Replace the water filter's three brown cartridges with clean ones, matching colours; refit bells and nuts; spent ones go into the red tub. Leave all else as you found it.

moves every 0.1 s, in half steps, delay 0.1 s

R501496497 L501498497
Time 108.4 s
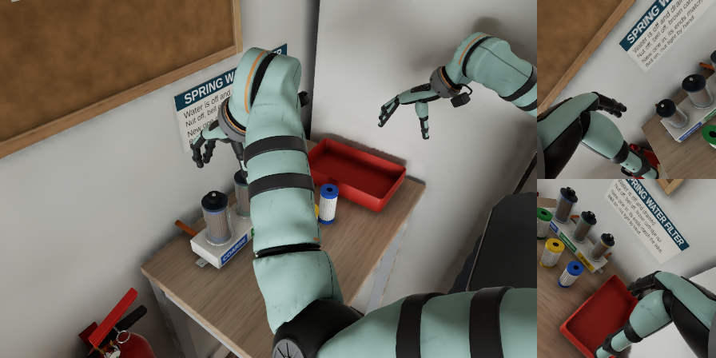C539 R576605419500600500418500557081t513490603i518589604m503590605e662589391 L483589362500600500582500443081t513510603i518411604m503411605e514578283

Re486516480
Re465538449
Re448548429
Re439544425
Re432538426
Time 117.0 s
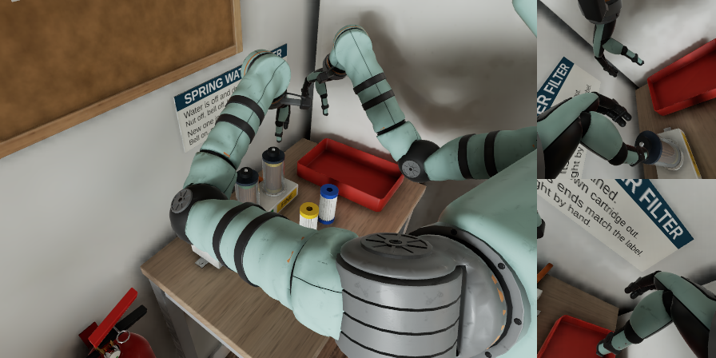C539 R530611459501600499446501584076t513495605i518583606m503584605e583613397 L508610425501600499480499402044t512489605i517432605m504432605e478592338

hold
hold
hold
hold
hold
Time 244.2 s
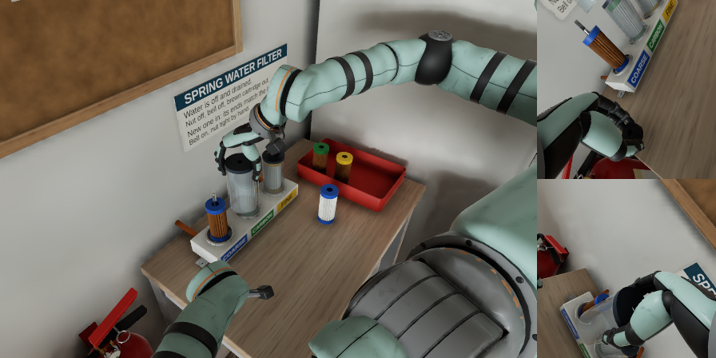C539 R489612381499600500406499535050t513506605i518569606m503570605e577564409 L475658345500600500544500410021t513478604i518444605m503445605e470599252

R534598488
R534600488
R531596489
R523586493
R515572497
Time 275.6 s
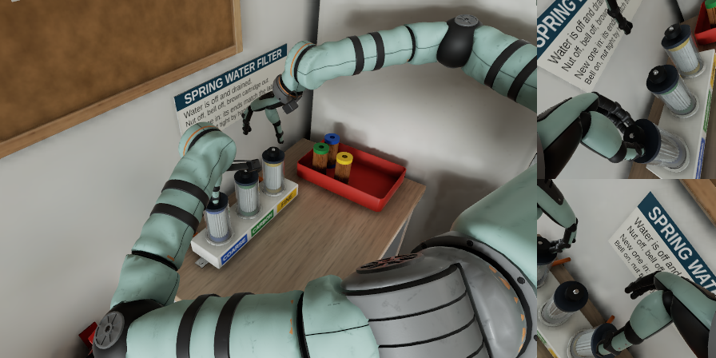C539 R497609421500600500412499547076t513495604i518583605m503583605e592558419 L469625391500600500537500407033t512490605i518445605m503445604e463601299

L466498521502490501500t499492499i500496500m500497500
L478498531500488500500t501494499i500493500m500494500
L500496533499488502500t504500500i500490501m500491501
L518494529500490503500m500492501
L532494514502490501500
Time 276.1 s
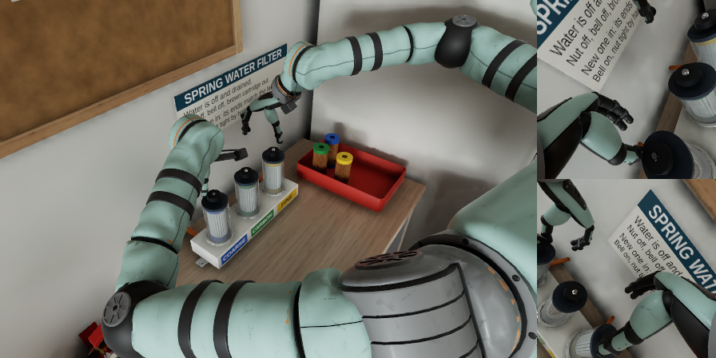C539 R497610422500600500412500547076t513495604i518583605m503583605e592558419 L465626398500600499545499411039t511486604i518434605m503435605e465600306

L536496500502490501500t502504500i499498500m500497500e509514515
L533496483502490501500t503505500
L522498469500488500500t502507500
L504498462500488500500t500508500
L487498462500490500500t497508500
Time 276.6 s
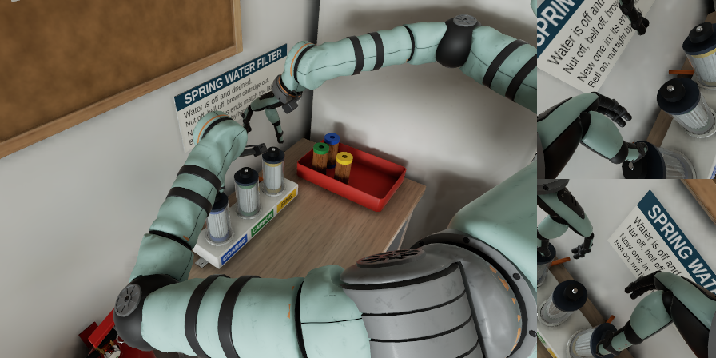C539 R497610422500600500412500547076t513495604i518583605m503583605e592558419 L471625395500600500554500416041t517486604i517432605m503432605e465602305

L472498471499490502500t495507500
L461498485497490500500t493504500
L462498506498490499500t492498500
L470498522500490500500t493494500
L488498531502490501500t497491500
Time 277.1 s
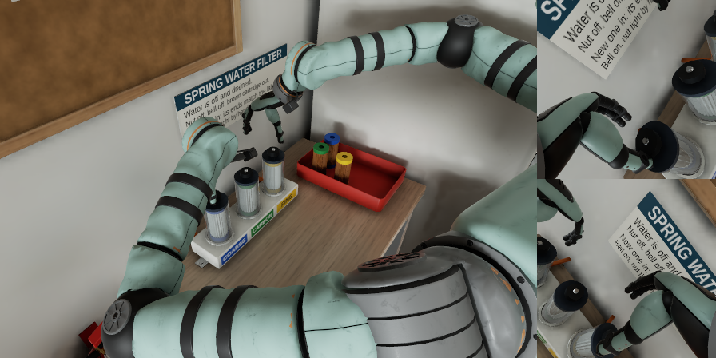C539 R497610421500600500412500547076t513495604i518583605m503583605e592558419 L463626392500600500561500421054t511499604i517432605m503432605e464601304

L510498533502490501500t501490500
L527496524499490502500t504492500
L537496511499490502500t507495501
L539496492502488501500t508500501
L532498474502488501500t508504501
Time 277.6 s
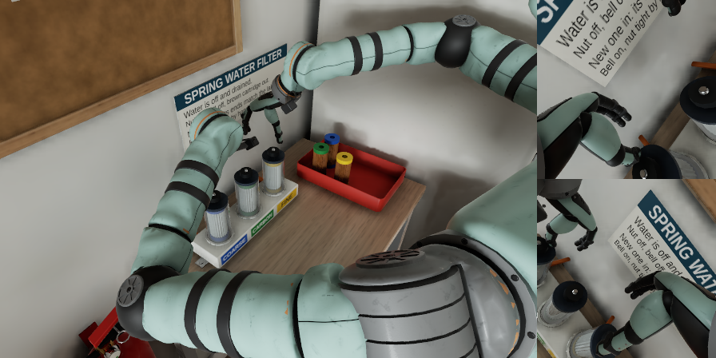C539 R497610422500600500412500547076t513495604i518583605m503583605e592558419 L467626397500600500569500428035t511480603i517432605m503432605e466602310

L515500461500490500500t505508501
L496500459500490500500t501510501
L478498466500490500500t497510501
L464498475498490499500t493508501
L459500494497490500500t492503500
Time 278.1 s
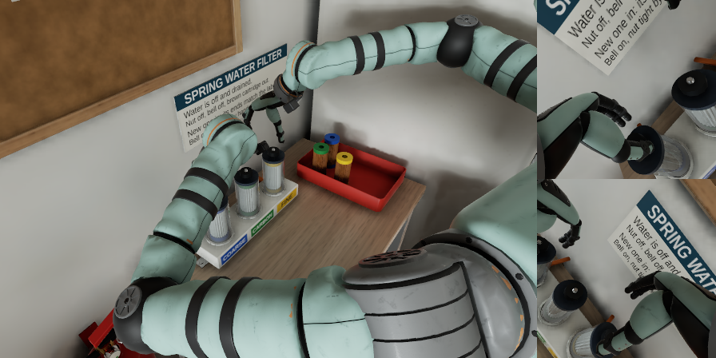C539 R498610422500600500412500547076t513495604i518583605m503583605e592558419 L467626390500600500575500434049t523494605i517432605m503432605e465602304

L463500512499488502500t491495500
L478498528502488501500t492488500
L496498538502490501500t497486500
L518498532499490502500t503486500
L535496520499488502500t508491501
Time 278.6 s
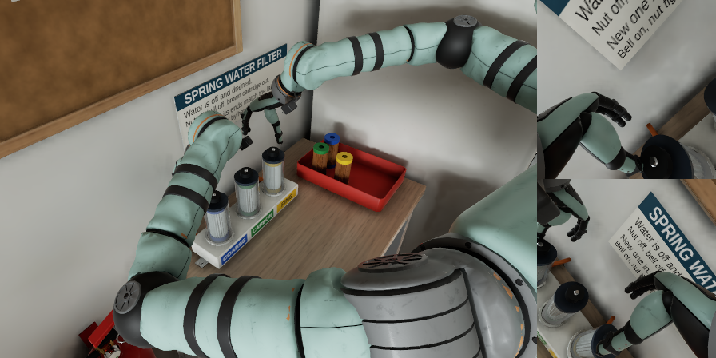C539 R496610422500600500412500547076t513495604i518583605m503583605e592558419 L462626395500600499582499443042t504487603i517432605m503432605e466601311

L540496501502488501500t509497501
L537496481502490501500t509503501
L523498464500490500500t506506501
L506500456500490500500t502510501
L487500457500490500500t497511501
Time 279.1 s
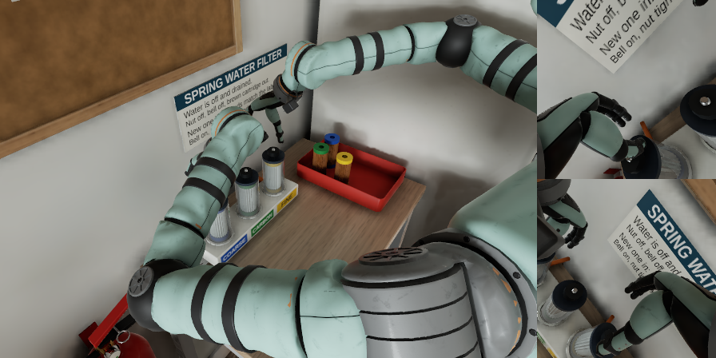C539 R497610422500600500412500547076t513495604i518583605m503583605e592558419 L469626391500600500587500451038t522483604i517432605m503432605e467603310

L471500465500490500500t493509501
L458498483499488502500t489503500
L455498503497488500500t490496500
L469498524499490502500t492490500
L488498539500490500500t497489500
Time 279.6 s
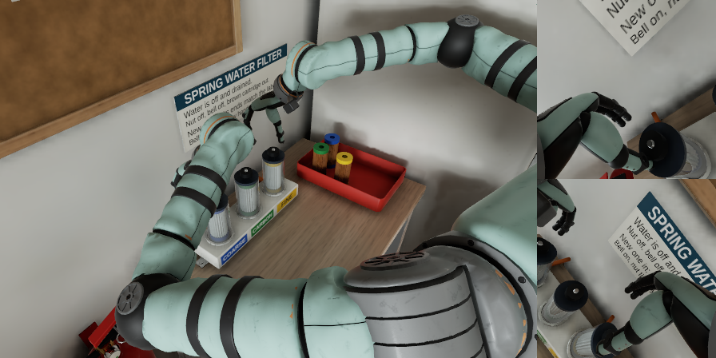C539 R497610421500600500412500547076t513495604i518583605m503583605e592558419 L460626388500600499591500459053t510498604i517432605m503432605e466601309

L512498537500490500500t501490500
L532496527502490501500t505493500
L542494507500488503500t505497500
L543496487500488503500t506502501
L532496469500490500500t503504501
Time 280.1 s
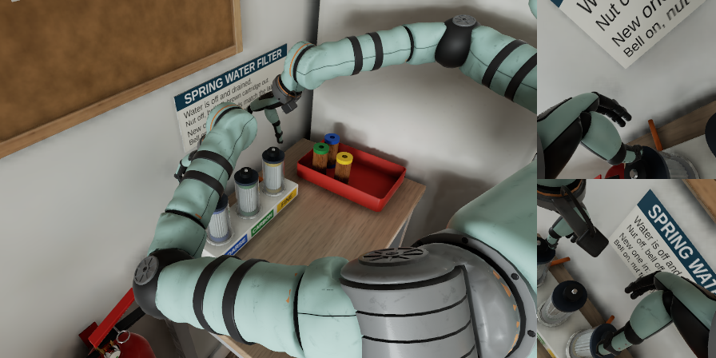C539 R497610422500600500412500547076t513495604i518583605m503583605e592558419 L465626395500600499595500469036t512481604i517432605m503432605e469602317

L522498459500492500500t500508501
L520498467t496510501
L523498477t491512501
L518496483498500499500t489513500
Lt495504500
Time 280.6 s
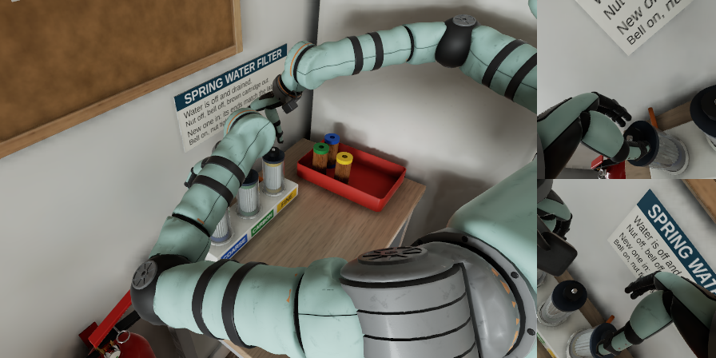C539 R497610422500600500412500547076t513495604i518583605m503583605e592558419 L471626388499600500596501473044t514489605i517432605m503432605e468602314

Lt499499500
hold
hold
L503496500
Lt501499500
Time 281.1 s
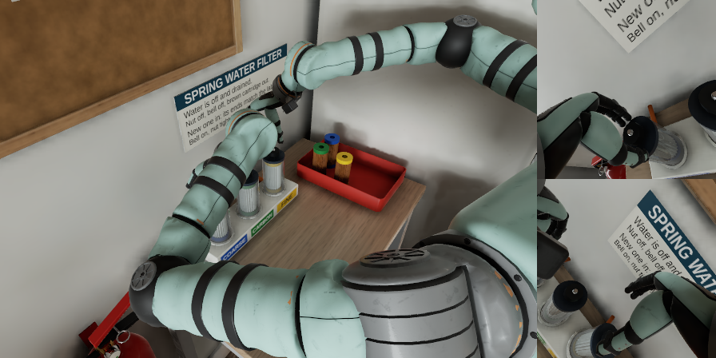C539 R497610422500600500412500547076t513495604i518583605m503583605e592558419 L471626388500600499596500473045t512490605i517432605m503432605e468602314

hold
hold
L503496500
hold
hold
L503496500500498500500t500495500i500506500m501505500e495486504
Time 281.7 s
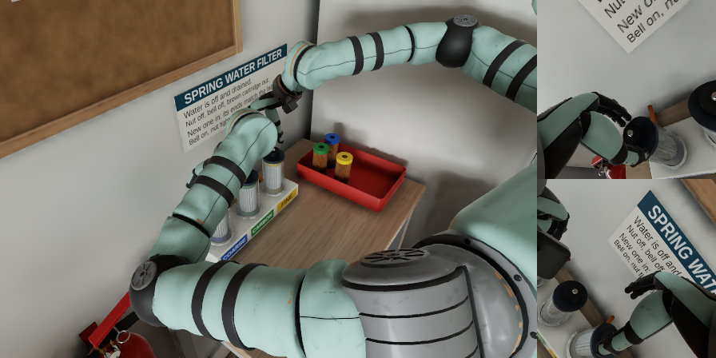C539 R497610422500600500412500547076t513495604i518583605m503583605e592558419 L471626388500600499596500473045t513489605i517432605m503432605e468602314

L503496500500496500500t500489500i500511500m501511500e492478504
Lt500488500i500512500m500512500e494484501
L504496498500502500500t500496500i500503500m500501500
Lt501485496i500509498m500503499
L501496498500506500500t503471489i500518494m500507497
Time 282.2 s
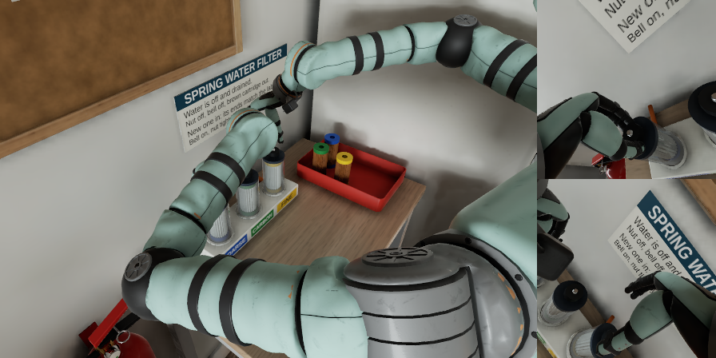C539 R497610422500600500412500547076t513495604i518583605m503583605e592558419 L471626388500600499597500474025t513480605i517443605m504441605e466598314

L501496498500532500500t504464483i499524490m500512496e497514478
L501496498500560500500
L501496498502572501500t502464483i500526489m501512496
L501494496502574501500t499466483
L501494498500576500500t495468485i503524490m502509497
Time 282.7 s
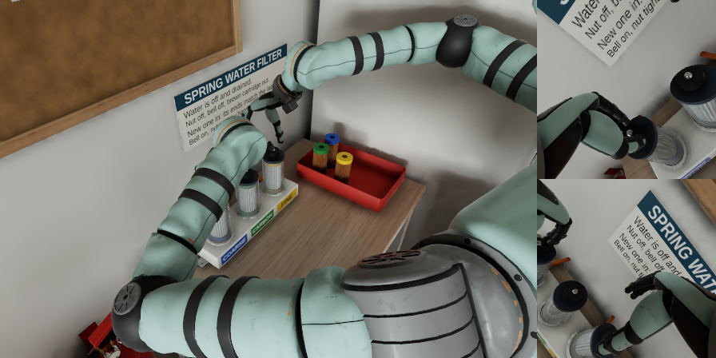C539 R497610421500600500412500547076t513495604i518583605m503583605e592558419 L471626388499600499566500425018t523476604i516443605m503446604e464602303

L503496500500572500500t490474489i502520493m501507497
L504494501503544500500t487478492i498516495m501505498
L503494502501516498500t486484494i493509497m501503498
L503496502t487489497i496508498m502502499
Lt490492497i498506498m502503499
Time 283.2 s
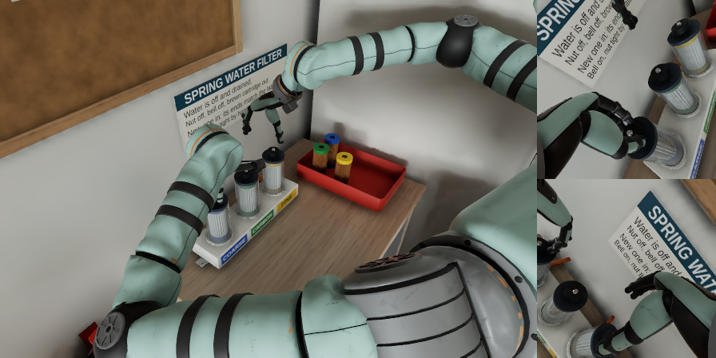C539 R497610422500600500412500547076t513495604i518583605m503583605e592558419 L472626388500600500544500410020t517477604i518446605m503444605e463602298

R502494497t500498500i500503500m501503500 Lt494494498i500503499m501502499
R513474487t500495499i500506499m501506500 L496496495500498500500t499497500i500501500m500501500
R523452480t500495499 L496496495500496500500t501499500i501499500m499500500
R530446478 Lt501500500i500498500m499499500
R527452478 L500492497499502502500t500501500i500498500m499498500
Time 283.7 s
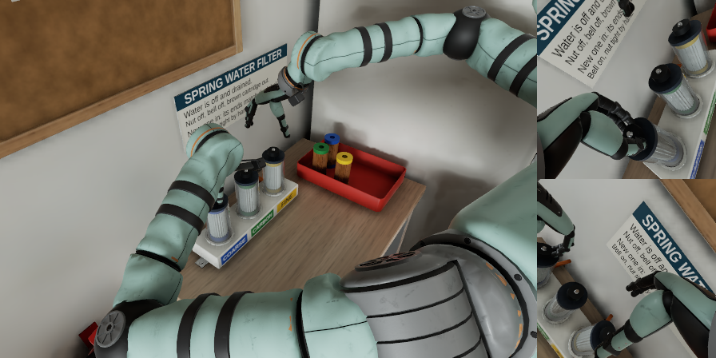C539 R501602419499600500412499547081t513490603i518589604m504589605e596552420 L471626388500600500545500411023t518479605i519444605m503443605e463602298

R517470488 L502472497i500497500m500497500
L505446496500502500500t499506499i500495500m500494500
L519428489500504500500t497510500i499489500m500489500
L534420479500508500500t497515500i499485500m500485500
L549424470500512500500t497517500i499483500m501483500
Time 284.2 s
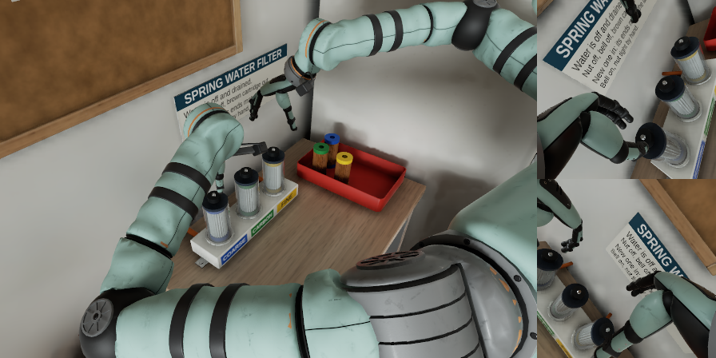C539 R503599417500600500412500547081t513490603i518589604m504589605e597550420 L475612386499600500541500409045t515489605i518432606m503431605e460593298

L557434466500512500500t498518500i500483500m501482500
L552446469498512499500t498516498i500485499m501485500
L540460475498510499500i500490498e496476502
L523478487
L508490496m500498500
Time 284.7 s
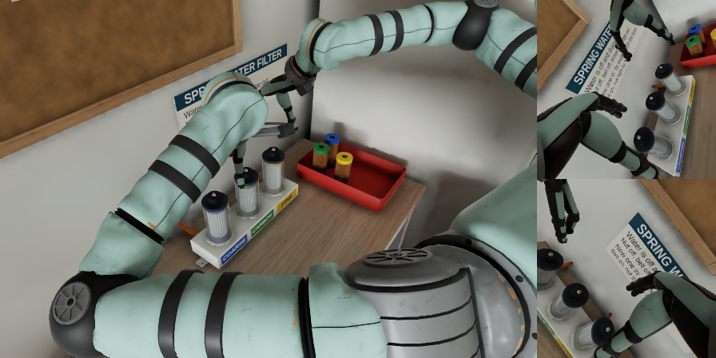C539 R503599417500600500412500547081t513490603i518589604m504589605e597550420 L485600379499600500532501405081t513509603i518413605m504411605e458584297

Lt501501500
Lt500501500i500497499
hold
hold
hold
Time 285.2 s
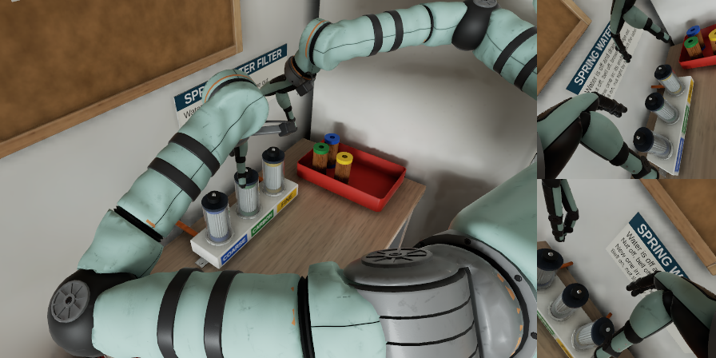C539 R503599417500600500412500547081t513490603i518589604m504589605e597550420 L485600378500600500532500405081t513511603i518412605m504410605e458584297

hold
hold
hold
hold
hold
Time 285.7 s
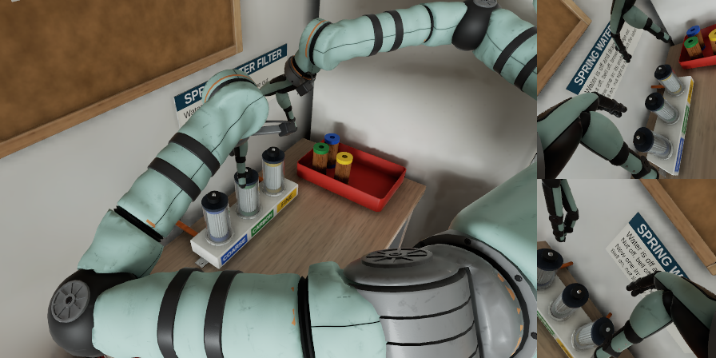C539 R503599417500600500412500547081t513490603i518589604m504589605e597550420 L485600379500600500532500405081t513511603i518412605m504410605e458584297

done
